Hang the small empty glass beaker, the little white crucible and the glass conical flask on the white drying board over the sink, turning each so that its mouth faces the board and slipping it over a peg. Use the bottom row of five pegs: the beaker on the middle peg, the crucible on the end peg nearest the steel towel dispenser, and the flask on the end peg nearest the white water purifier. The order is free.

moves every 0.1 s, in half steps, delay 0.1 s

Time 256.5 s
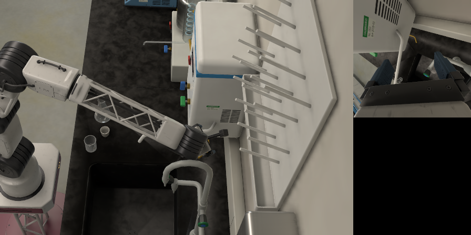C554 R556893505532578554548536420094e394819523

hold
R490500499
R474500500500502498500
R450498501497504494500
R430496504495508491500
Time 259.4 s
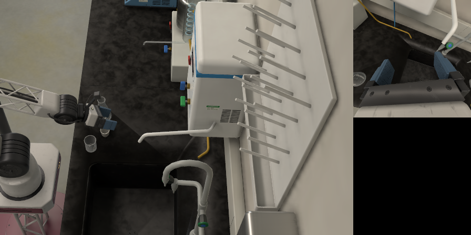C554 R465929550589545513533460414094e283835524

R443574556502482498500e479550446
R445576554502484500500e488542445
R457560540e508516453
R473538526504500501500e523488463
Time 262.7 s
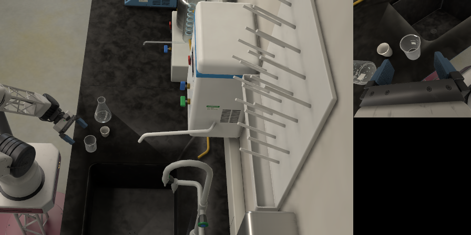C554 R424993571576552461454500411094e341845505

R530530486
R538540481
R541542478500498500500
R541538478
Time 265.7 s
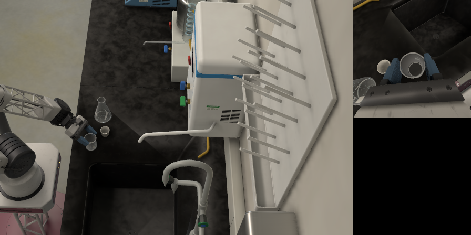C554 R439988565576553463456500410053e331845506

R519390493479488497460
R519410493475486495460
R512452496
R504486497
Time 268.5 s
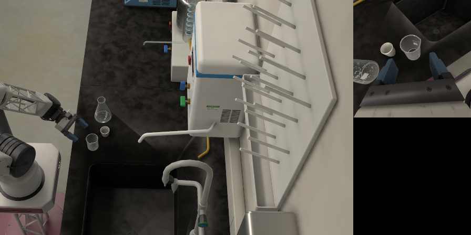C554 R427994573577552463457500410075e341845508

R538538481
R542540480
R538536481
R532528485
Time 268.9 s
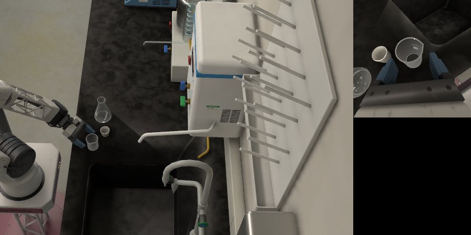C554 R435999569577552463457499410075e342847514

R525518489
R517514492
R510506497
R504502499
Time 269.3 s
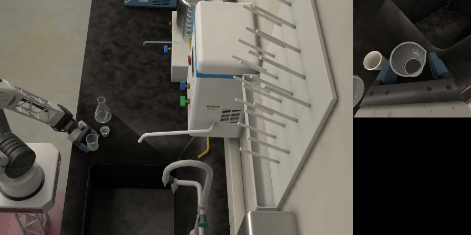C554 R440999567577552464458500409075e343849519

hold
R500500500500500500460
R500500500500500500460
R500500500500500500460
hold
R500500500500500500460
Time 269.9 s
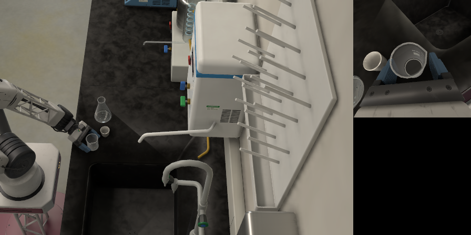C554 R440999567577552464458500409059e343850519

R500500500500500500460
R500500500500500500490
R500500500500500500490
R500500500500500500490
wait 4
R500484500
R500464500
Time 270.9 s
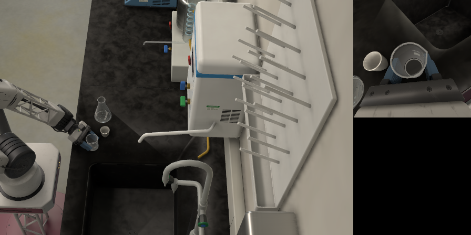C554 R440999567577552464458500409051e343849519

R502438502
R506418501e450478446
R510400499498500498500
R514392496496498499500
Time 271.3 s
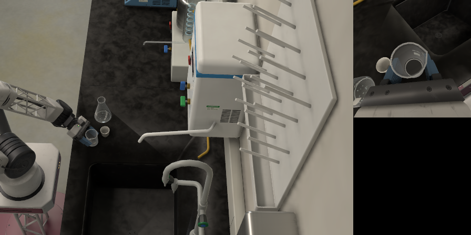C554 R441991567577552464458500409051e333845508

R515388494488494498500
R519388493479488495500
R521398493473484494500
R521408491467484492500
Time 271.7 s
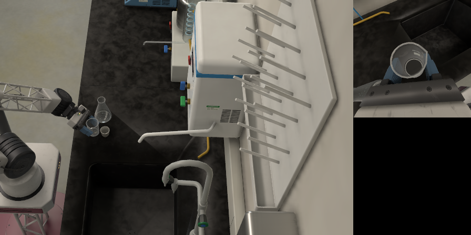C554 R444970566580548464463493408051e324842500

R521412489465484493500
R521412489465484493500
R522414487465484493500
R522414485464484491500
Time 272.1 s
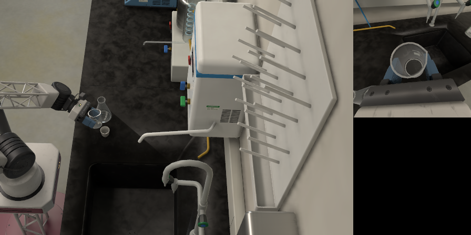C554 R449949564587534464474469409051e313840493

R522414485464486491500
R522416485464488491500
R524416483462490491500
R526414480462490491500
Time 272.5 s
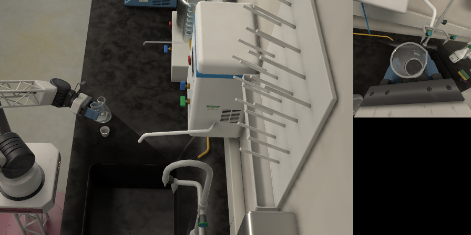C554 R453931560592519466481447417051e304840491

R526414480462492491500
R525414478464492491500
R525416476464494491500
R527416476462494491500
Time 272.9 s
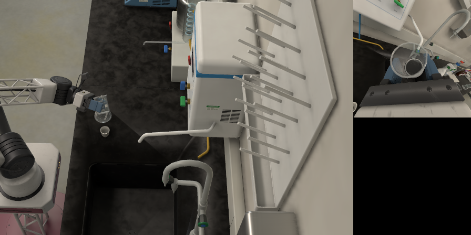C554 R458915556595506468481430431051e297841492

R527416476462496491500
R527416474462498489500
R529416474462498489500
R528416472462500489500
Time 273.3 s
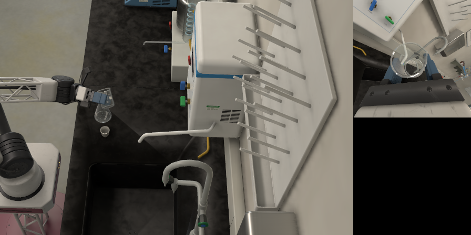C554 R465895550595490472477413455051e287841501

R528416470462500489500
R528416470464502487500
R528418470464504487500
R530418470464504487500
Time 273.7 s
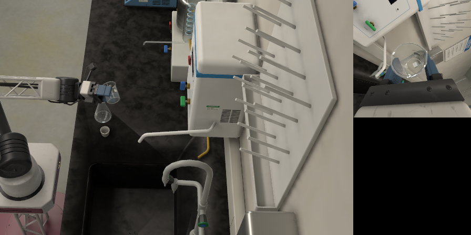C554 R471879545594476475471407477051e283841509

R532418467464506487500
R532418465464508487500
R531420463466508485500
R533420463466510485500
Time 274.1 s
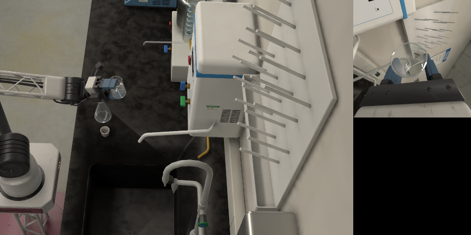C554 R477861538590462480462408504051e284839521

R533420463466512485500
R535420461468512484500
R535422459468514484500
R535422459468514484500
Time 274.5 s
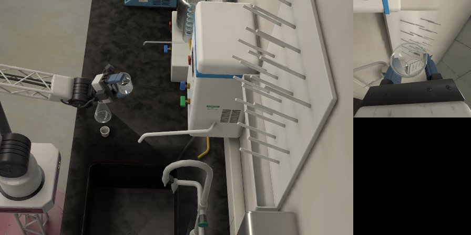C554 R485844530584447484453417529051e290836531

R537424459469516482500
R538424456471518482500
R540426456471518482500
R540426454471520482500
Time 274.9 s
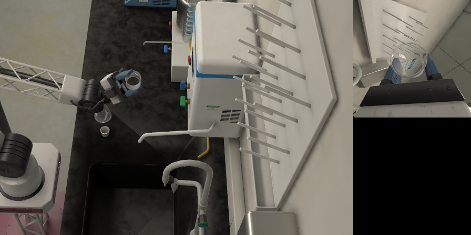C554 R492828521575435489449432553051e302831538

R540428454473520479500
R542428454475522479500
R546430451475524481500
R546432449477524481500
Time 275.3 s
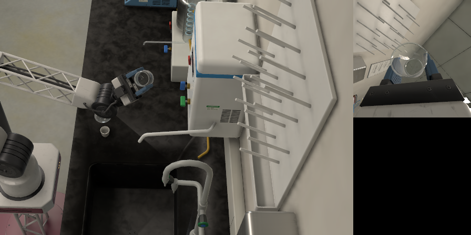C554 R501812511563423493450452572051e317827541

R548436449479524479500
R550438449481526478500
R553440448481526478500
R553440448483526478500
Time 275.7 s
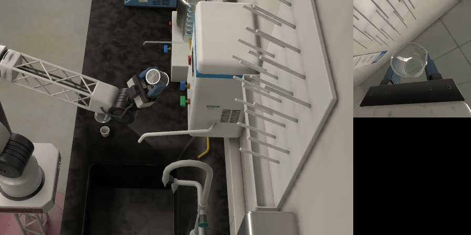C554 R513796499549413496461474588051e340822538

R557446448485528478500
R561450447485528478500
R568456448487528478500
R572460450489530477500
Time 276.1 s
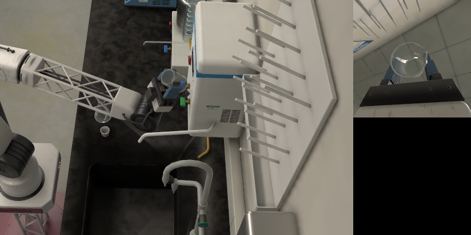C554 R525785488533406499477491597051e362821532

R580468451491530479500
R587474456493526481500
R590484465496518486500
R586494476499510492500
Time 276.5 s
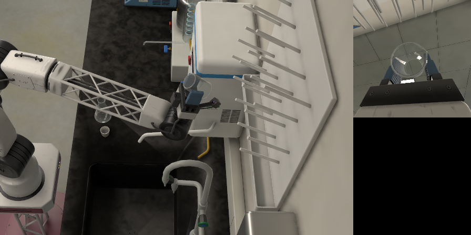C554 R540778479520402500494499600051e381823526

R569502489499504496500
R550504495500502498500
R526502498
hold
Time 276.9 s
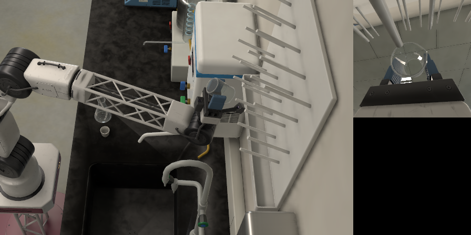C554 R556778476516401500499500600051e399826521

hold
hold
R506504499
R512508498
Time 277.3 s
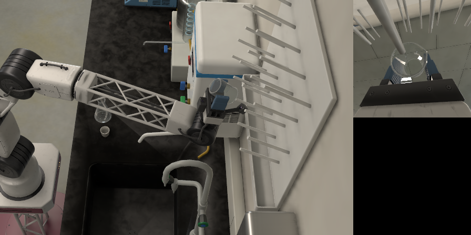C554 R556778476516401500499500600051e398826521

R520514497
R524518499
R530526500
R532530500
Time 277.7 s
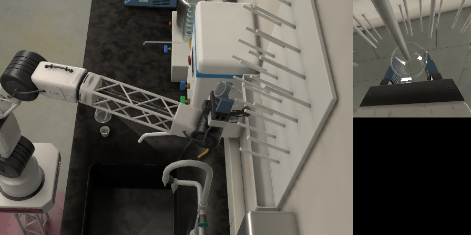C554 R561782476516401500499500600051e403828520

R534534499
R533532502
R529526502
R524524501
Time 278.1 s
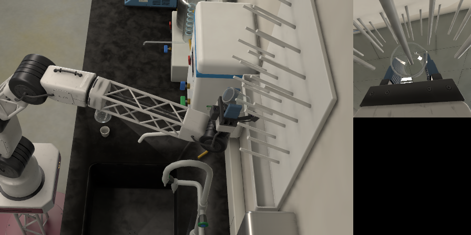C554 R567788476516401500499500600051e409830519

R518518500
R512510500
R506504499
R502502500
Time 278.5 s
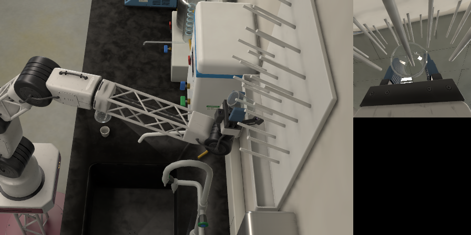C554 R571791476516401500499500600051e413831518

hold
hold
hold
R500500500500500500525
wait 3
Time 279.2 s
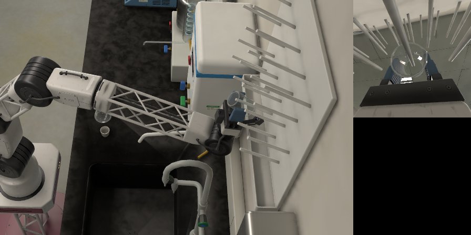C554 R571792476516401500499500600054e413832518

hold
hold
hold
hold
R482500500500500500518
